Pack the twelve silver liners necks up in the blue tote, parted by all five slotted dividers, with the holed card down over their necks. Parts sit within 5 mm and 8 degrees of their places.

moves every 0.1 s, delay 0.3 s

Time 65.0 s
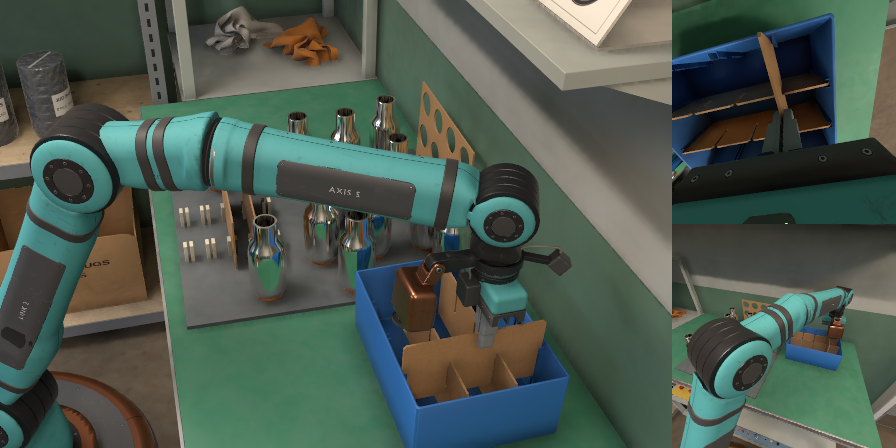C536 R551706449500600500525500403002

R499506501500500500512
hold
hold
hold
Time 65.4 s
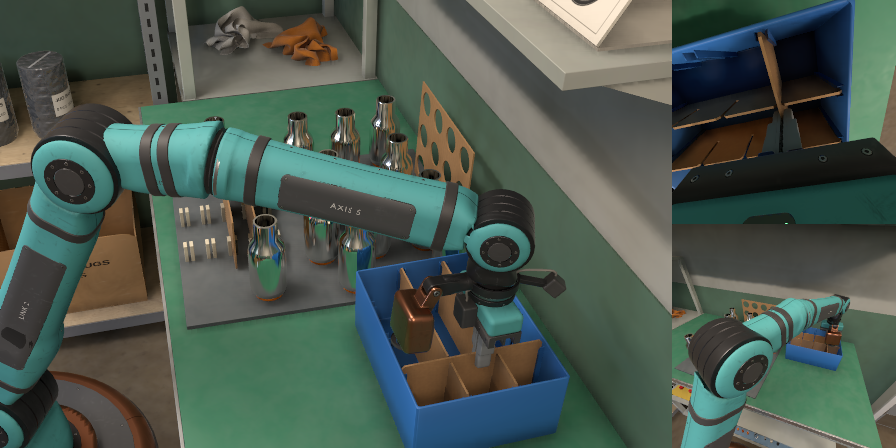C536 R551714449500600500525500403002

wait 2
R499484501
R497469504
R488453519500496500500
R477446537500491500506
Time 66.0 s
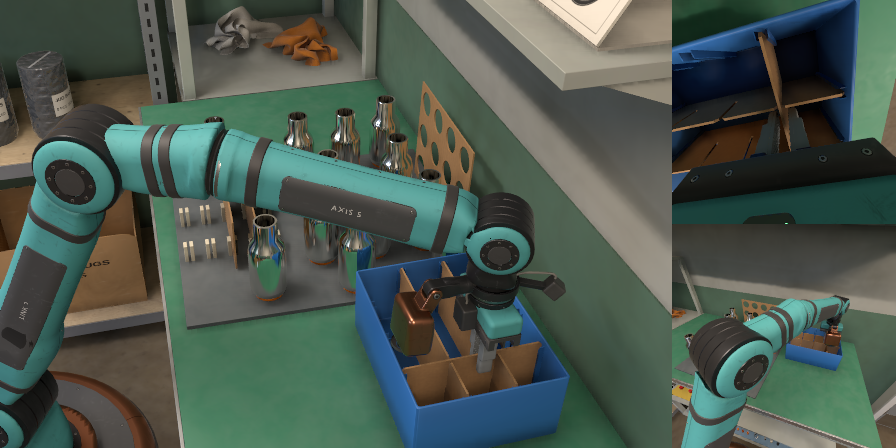C536 R551715449500600500525500403014

R466445555500486500500
R458448565500483500500
R452454571500480500500
R447461573500478500500
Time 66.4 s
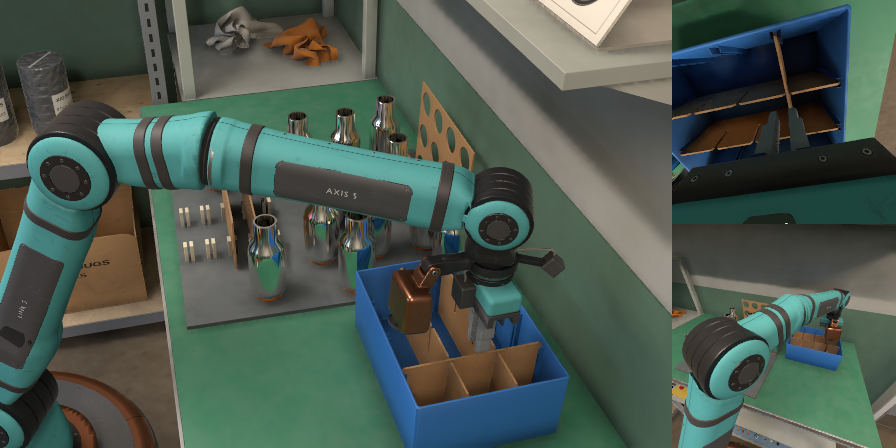C536 R550707451499600500527500404014

R442471574500476500500
R438480574500475500500
R435489573501473500500
R432497571501472500500
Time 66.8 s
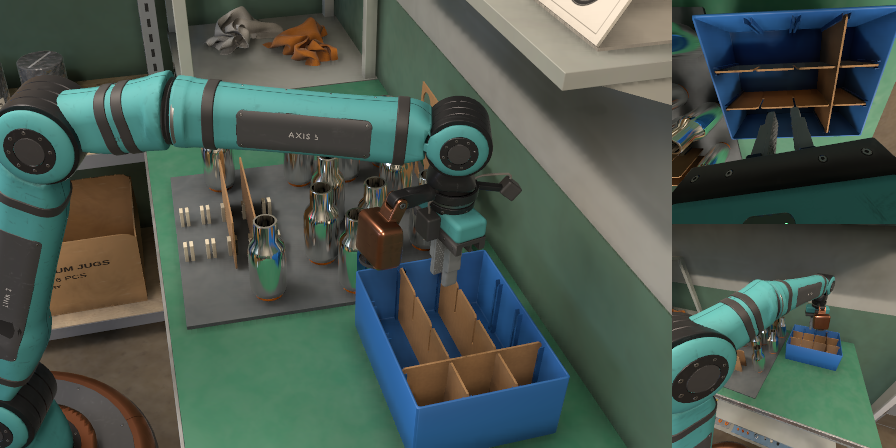C536 R536690473500600500546500411020

R431502570501471500500
R430506569501470500500
R429508569500469500500
R429508568500468500500
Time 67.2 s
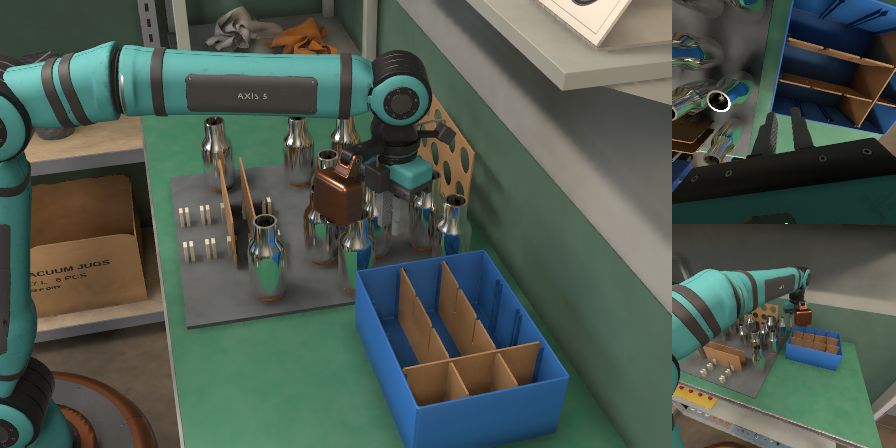C536 R518686494500600500568500426020

R429508568500468500500
R430507569501467500500
R430507570501466501500
R432508571501466501500
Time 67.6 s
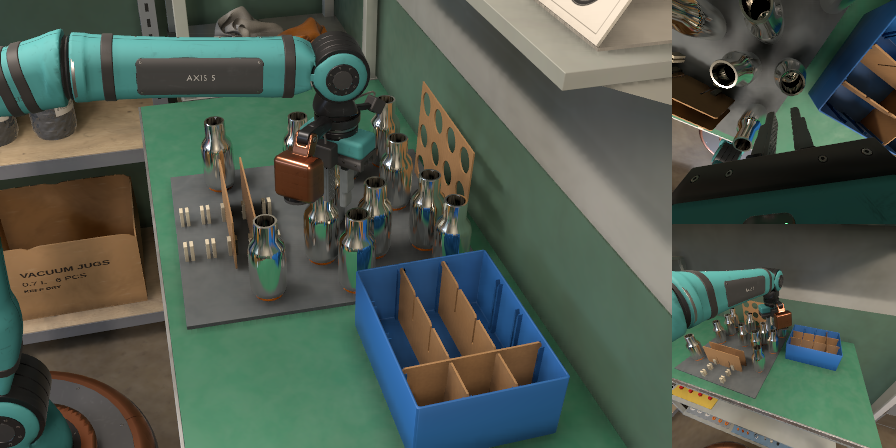C536 R497688515500600499587499451020

R434509571501465501500
R438510568501466501500
R448509559501471500500
R460507546501477500500
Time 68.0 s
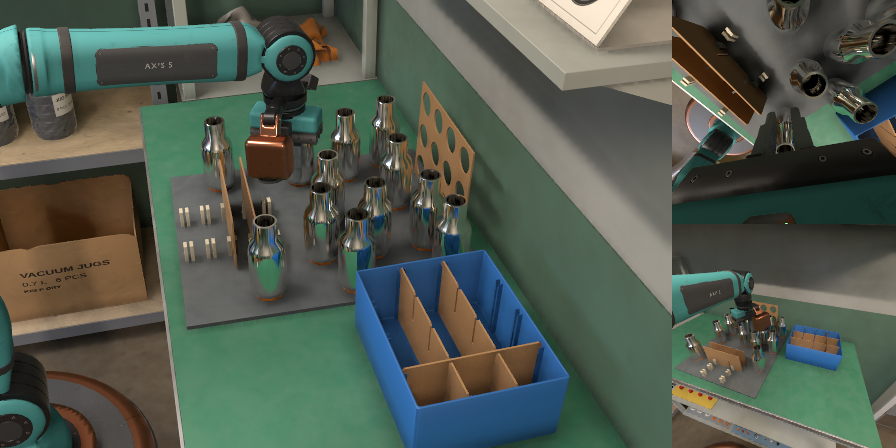C536 R477690536500600499599499484020

R475505529501486500500
R487502516
hold
R498499502
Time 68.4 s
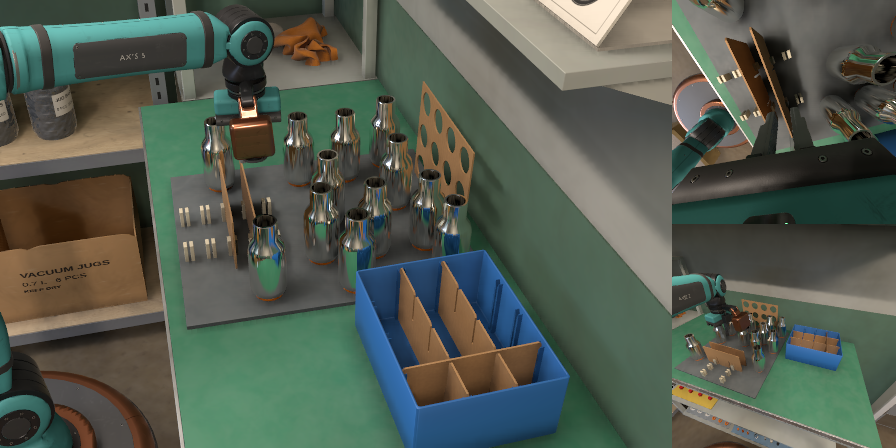C536 R460693555501600499599499515020

hold
hold
hold
hold
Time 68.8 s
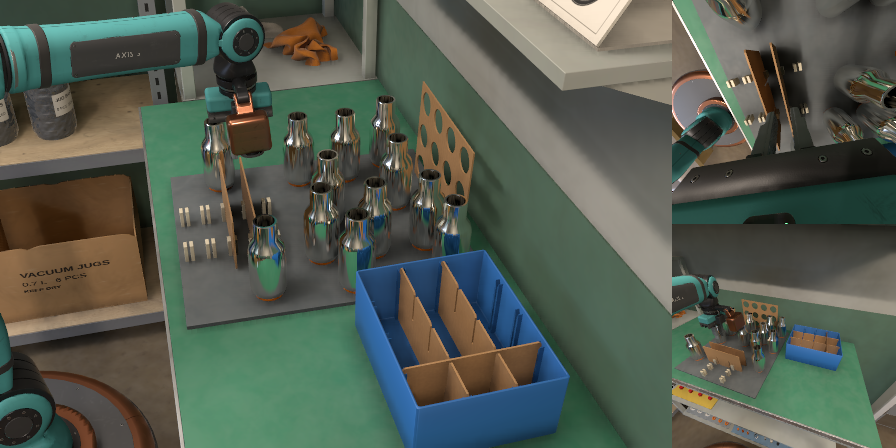C536 R457694559500600500598500522020

R500499498
hold
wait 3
R499499499
hold
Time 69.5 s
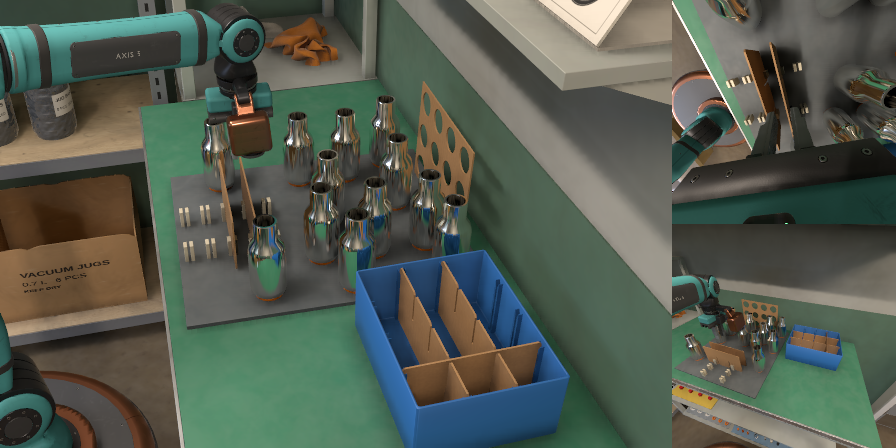C536 R457694559500600500598500522020

hold
R499513499
R500527499
R500542499
R500549499
R499544499
R499535499
